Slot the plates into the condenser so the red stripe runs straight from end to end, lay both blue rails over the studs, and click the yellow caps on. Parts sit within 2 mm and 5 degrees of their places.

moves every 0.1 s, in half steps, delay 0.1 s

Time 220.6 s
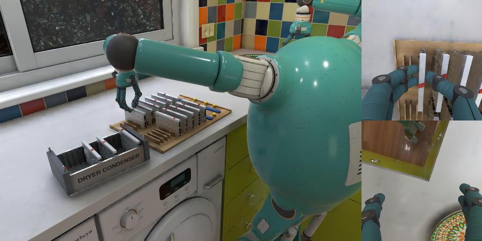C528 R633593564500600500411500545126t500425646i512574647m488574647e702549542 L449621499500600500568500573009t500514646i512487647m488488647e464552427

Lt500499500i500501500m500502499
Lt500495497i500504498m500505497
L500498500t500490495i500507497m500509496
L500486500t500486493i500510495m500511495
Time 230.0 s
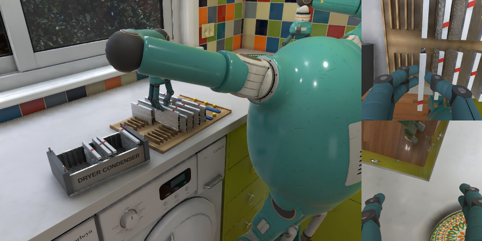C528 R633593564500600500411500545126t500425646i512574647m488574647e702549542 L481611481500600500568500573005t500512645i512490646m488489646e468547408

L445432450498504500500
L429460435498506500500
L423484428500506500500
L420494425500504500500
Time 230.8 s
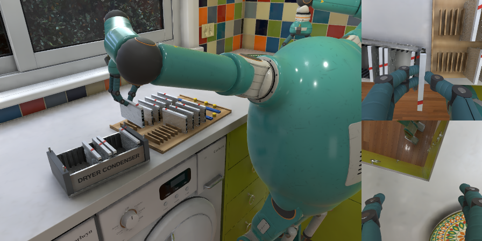C528 R633593564500600500411500545126t500425646i512574647m488574647e702549542 L453596454500600500573500568005t500512645i512490646m488489646e479548386

L418502423499506502500
L418500425498506500500
L421500426498506500500
L420500425500506502500e498504500
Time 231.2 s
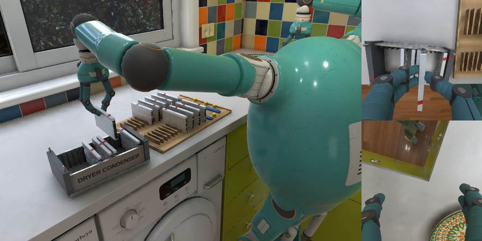C528 R633592564500600500411500545126t500425646i512574647m488574647e702549542 L436596438500600500576500565005t500512645i512490646m488489646e482549382

L425498429500504502500e493506506
L434498440498504500500
L450500454498504500500
L469500473i500509496m500510496
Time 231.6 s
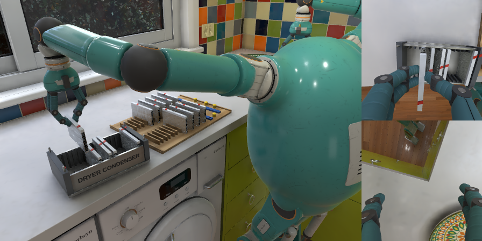C528 R633592564500600500411500545126t500425646i512574647m488574647e702549542 L420596423501600500578499563005t500512645i512490646m488489646e481550383

L485500487
hold
L500500500
hold
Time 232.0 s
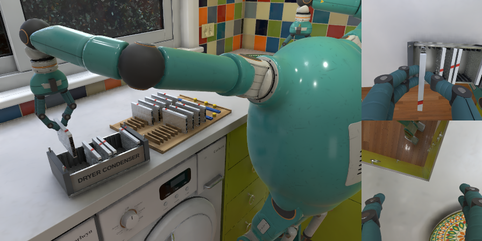C528 R633593564500600500411500545126t500425646i512574647m488574647e702549542 L415596419500600500579500562005t500512645i512490646m488490646e479549385

hold
L499514502494500499500
L495534505486500495500
L496544507486500493500
L497540505490500494500
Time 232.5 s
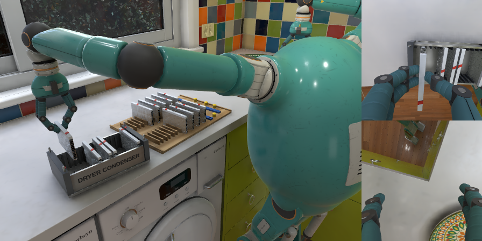C528 R633592564500600500411500545126t500425646i512574647m488574647e702549542 L415599419502600495579502562005t500512645i512490646m488490646e478549387

L500528500
L500520500
L499514502
L497510505
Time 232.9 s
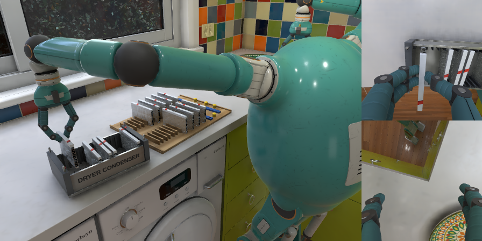C528 R633592564500600500411500545126t500425646i512574647m488574647e702549542 L414606419504599491579502562005t500512645i512490646m488490646e477549389

L499508502502500501500
L502510500505500503500
L505512495508500506500
L506514490510500508500
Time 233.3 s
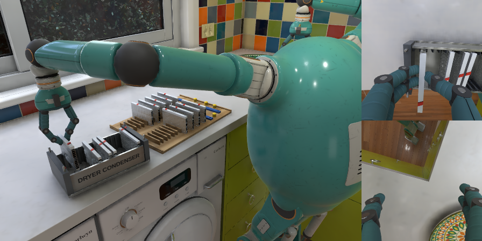C528 R633593564500600500411500545126t500425646i512574647m488574647e702549542 L414608420503600492579502562005t500512645i512490646m488490646e477549388

L504510493
L501504498502500501500
hold
hold
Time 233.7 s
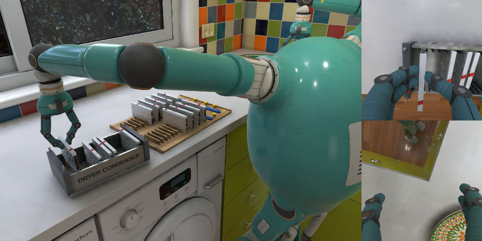C528 R633593564500600500411500545126t500425646i512574647m488574647e702549542 L415611419500600497579502562005t500512645i512490646m488490646e480549384

L500508500
L500518500
L500526500
L500530500
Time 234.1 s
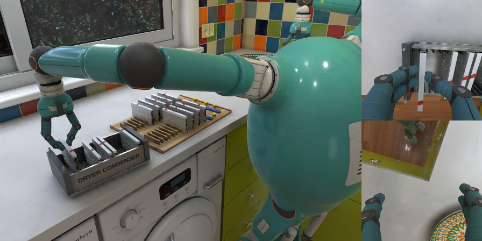C528 R633593564500600500411500545126t500425646i512574647m488574647e702549542 L415612419500600497579502562005t500512645i512490646m488490646e480549384

L502528500
L502522500t500491497i500507498m500508497
L500516500t500497499i500502499m500503499
L500510500t500501500i500499500m500499500
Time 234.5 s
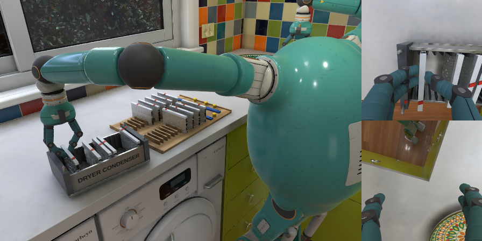C528 R633593564500600500411500545126t500425646i512574647m488574647e702549542 L415618419500600497579502562005t500512645i512489646m488490646e479550385

Lt500502500i500498500m500498500
Lt500503500i500497500m500497500
hold
Lm500498500
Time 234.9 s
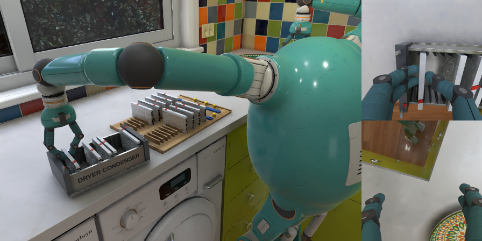C528 R633593564500600500411500545126t500425646i512574647m488574647e702549542 L415620419500600497579502562010t500514646i512487647m488487647e479550385

hold
L500490500i500499500m500499500
L500478500502500500500t500502500i500497500m500498500
L500464502504500499500m500498500
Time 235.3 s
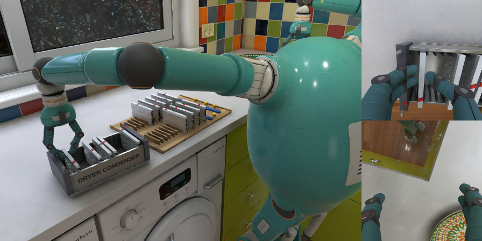C528 R633593564500600500411500545126t500425646i512574647m488574647e702549542 L415618419500600497579502562013t500516646i512486647m488485647e479550385

L503454505504500499500m500498500e504506491
L512464526504498501500
L522482550
L534496572500496498500
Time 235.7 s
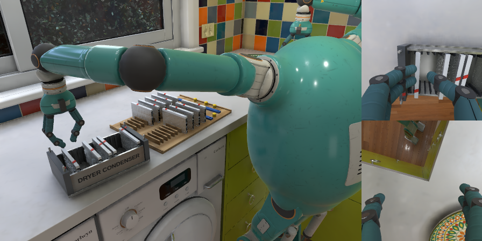C528 R633592564500600500411500545126t500425646i512574647m488574647e702549542 L417610423499600501578500563017t500518646i512483647m488483647e480550383

L542498589500496498500
L543500595500496500500
L543500593500496500500
L545500594500496500500
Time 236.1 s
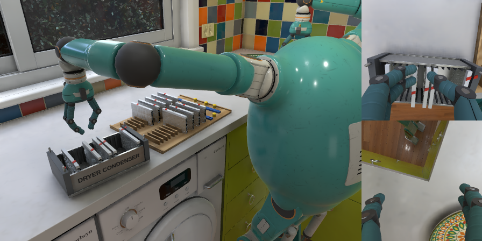C528 R633593564500600500411500545126t500425646i512574647m488574647e702549542 L426610442500600500576500565017t500518646i512483647m488483647e477549387

L545500594502494500500
L543500593502494500500
L543500593
L543500593500496500500
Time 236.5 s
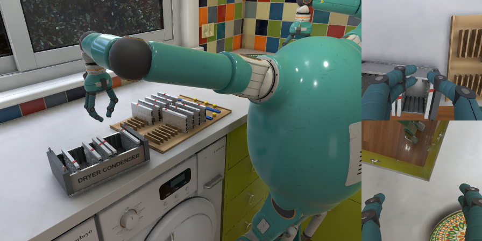C528 R633593564500600500411500545126t500425646i512574647m488574647e702549542 L435610462500600500574500568017t500518646i512483647m488483647e473548396

L545500592500494500500
L545500594
L543500593502496500500e482492570
L543500593502494500500e487490575
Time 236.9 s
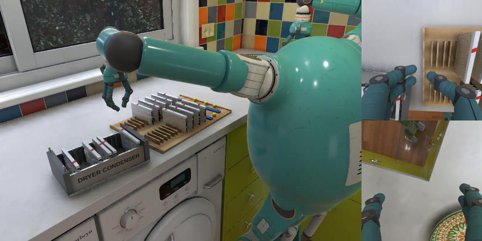C528 R633593564500600500411500545126t500425646i512574647m488574647e702549542 L445610482500600500572501570017t500518646i512483647m488483647e468548410

L542498591
L540502581500496500500
L531498569
L521500546500498500500
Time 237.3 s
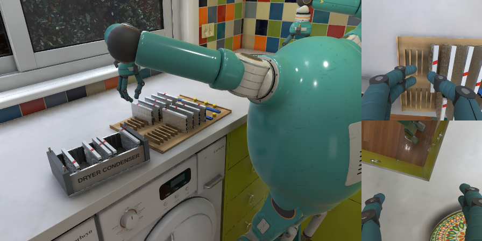C528 R633593564500600500411500545126t500425646i512574647m488574647e702549542 L453610501500600500569500572017t500518646i512483647m488483647e465546426

L513500528
L507500511
hold
hold
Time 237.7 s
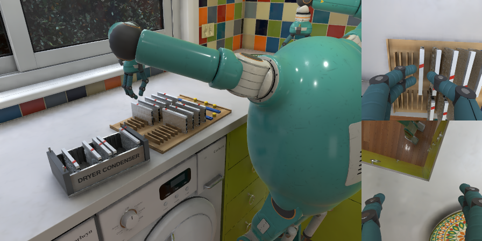C528 R633593564500600500411500545126t500425646i512574647m488574647e702549542 L456610506500600500569500573017t500518646i512483647m488483647e465547433

hold
L498512500
L498522500
L498532499
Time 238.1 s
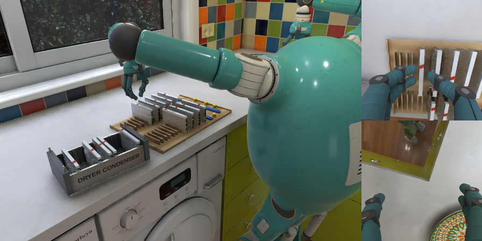C528 R633593564500600500411500545126t500425646i512574647m488574647e702549542 L456612506500600500569500573017t500518646i512483647m488483647e465547433

L500536498
L500536498
L500528500502500500500t500496500i500504500m500504500
L500520500t500495500i500505500m500505500
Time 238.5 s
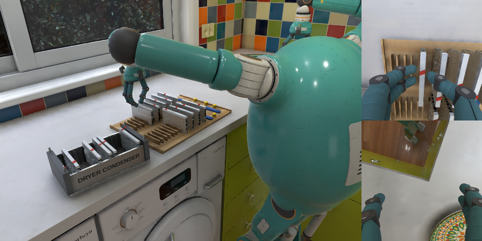C528 R633593564500600500411500545126t500425646i512574647m488574647e702549542 L455619506500600500569500573017t500518646i512483647m488483647e464549433

L500512502t500495500i500505500m500505500
Lt500495500i500505500m500505500
Lt500497500i500505500m500505500
Lt500498499i500502499m500502499
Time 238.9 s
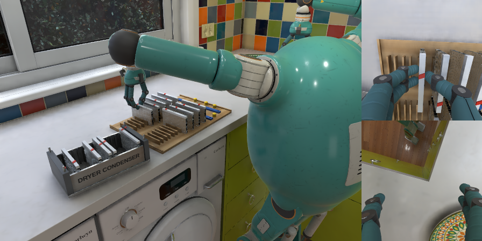C528 R633593564500600500411500545126t500425646i512574647m488574647e702549542 L456621506500600500568500573007t500513646i512488647m488488647e464550434

Lt500493496i500505497m500505497
L500500500t500488494i500508496m500508496
L500486500t500486494i500509496m500509496
L500466500
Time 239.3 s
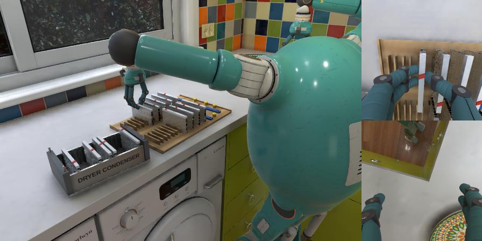C528 R633593564500600500411500545126t500425646i512574647m488574647e702549542 L456621506500600500568500573005t500512645i512489646m488489646e464550434

L500440498t500488495e507474494
L498422490m500510496
L495414470
L489418447500504500500
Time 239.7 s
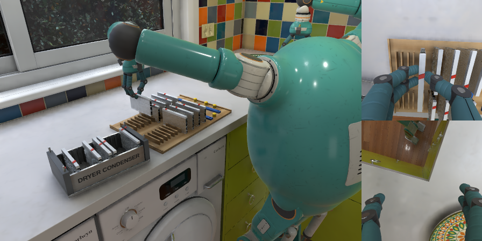C528 R633593564500600500411500545126t500425646i512574647m488574647e702549542 L455607504500600501569500573005t500511645i512489646m488489646e465546432

L485440421498506500500
L481466404498506500500
L479486396500506500500
L479496394500508498500
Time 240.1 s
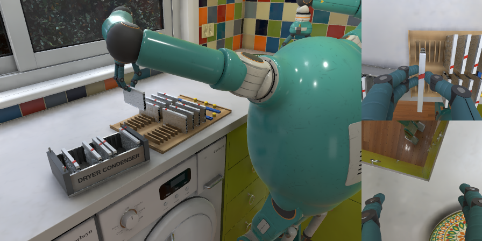C528 R633593564500600500411500545126t500425646i512574647m488574647e702549542 L452596487499600501571500570005t500511645i512489646m488489646e467544417

L480500392498508499500
L481500394498508500500
L479500394500508500500
L479500396500506498500
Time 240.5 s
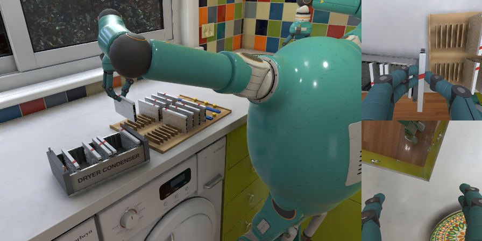C528 R633593564500600500411500545126t500425646i512574647m488574647e702549542 L448596463499600501576500565005t500511645i512489646m488489646e473547397

L481500404500506498500
L485500419498506500500e531518449
L490500443
L494500466500502500500
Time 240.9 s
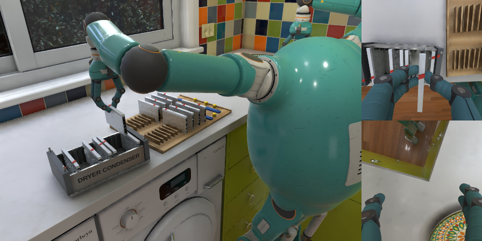C528 R633593564500600500411500545126t500425646i512574647m488574647e702549542 L444596444500600500578500562005t500511645i512489646m488489646e481550382

L496498484
hold
L500500500498500500500
hold
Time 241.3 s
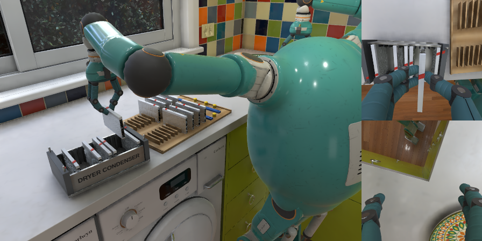C528 R633593564500600500411500545126t500425646i512574647m488574647e702549542 L444596441500600501579500562005t500511645i512489646m488489646e483552379

L500504502
L497522505493500496500
L495540505486500493500
L495544505486500495500
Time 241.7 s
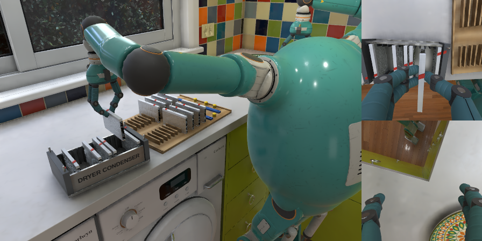C528 R633592564500600500411500545126t500425646i512574647m488574647e702549542 L443599441502600496579501562005t500511645i512489646m488489646e482551381

L497538505493500498500
L499526502498500499500
L500518500
L499512502
